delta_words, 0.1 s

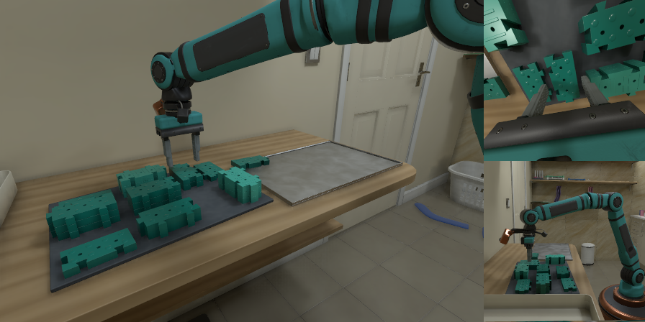R -162 242 651, 0 100 0, -83 0 -55, 65. Camera 316, -1 36 93, 100 2 0

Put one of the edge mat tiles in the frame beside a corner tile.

R down 11 away 1 tipaway 0
